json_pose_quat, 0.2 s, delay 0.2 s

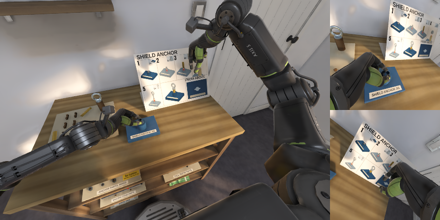R 512 -300 261, 0 0 -100, 100 0 0, 8, tips 15 30 124, 15 63 125, 6 44 75, -10 40 66, -21 39 60. L 468 -32 78, 2 -78 -63, -100 -2 1, 3, tips 15 -33 124, 16 -59 125, 7 -45 63, -10 -42 56, -22 -41 51. Base. Camera 99 -28 495, 66 -23 -71, -33 -94 0
{"right": {"position": [0.512, -0.300, 0.261], "rotation": [0.001, -0.707, -0.707, 0.000], "gripper": 0.008, "thumb": [0.015, 0.030, 0.124], "index": [0.015, 0.063, 0.125], "middle": [0.006, 0.044, 0.075], "ring": [-0.010, 0.040, 0.066], "little": [-0.021, 0.039, 0.060]}, "left": {"position": [0.468, -0.032, 0.078], "rotation": [0.303, 0.646, -0.629, 0.307], "gripper": 0.003, "thumb": [0.015, -0.033, 0.124], "index": [0.016, -0.059, 0.125], "middle": [0.007, -0.045, 0.063], "ring": [-0.010, -0.042, 0.056], "little": [-0.022, -0.041, 0.051]}, "base": [0.000, 0.000, 0.000]}

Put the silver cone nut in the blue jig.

{"right": {"middle": [0.006, 0.044, 0.074], "ring": [-0.010, 0.040, 0.067], "little": [-0.021, 0.039, 0.059]}, "left": {"position": [0.468, -0.032, 0.073], "rotation": [0.303, 0.645, -0.629, 0.310], "gripper": 0.000, "thumb": [0.016, -0.042, 0.121], "index": [0.017, -0.050, 0.123], "middle": [0.007, -0.044, 0.063], "ring": [-0.010, -0.042, 0.057], "little": [-0.021, -0.041, 0.051]}}
